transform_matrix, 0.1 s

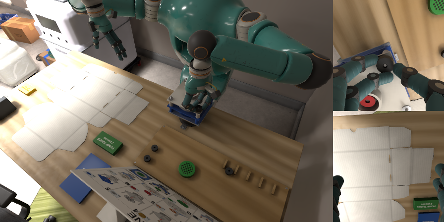R 438 -221 957, 0 0 -100, 0 100 0, 126, tips 0 -75 146, 12 74 147, -12 74 147. L 473 200 888, 0 -1 -100, 91 -41 1, 8, tips 0 14 144, 12 -22 148, -12 0 140. Base. Camera 882 392 1406, -51 -40 -77, -55 83 -7
right matrix: -1.000 0.004 0.003 0.438 0.004 1.000 0.005 -0.221 -0.003 0.005 -1.000 0.957; gripper: 0.126; thumb: 0.000 -0.075 0.146; index: 0.012 0.074 0.147; middle: -0.012 0.074 0.147
left matrix: 0.408 0.913 0.002 0.473 0.913 -0.408 -0.008 0.200 -0.006 0.005 -1.000 0.888; gripper: 0.008; thumb: 0.000 0.014 0.144; index: 0.012 -0.022 0.148; middle: -0.012 0.000 0.140
base: 0.000 0.000 0.000

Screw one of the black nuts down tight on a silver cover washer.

right matrix: -1.000 0.003 0.003 0.439 0.003 1.000 0.004 -0.220 -0.003 0.004 -1.000 0.957
left matrix: 0.401 0.916 0.004 0.474 0.916 -0.401 -0.001 0.205 0.001 0.004 -1.000 0.888; gripper: 0.016; thumb: 0.000 0.018 0.144; index: 0.012 -0.027 0.148; middle: -0.012 -0.006 0.141
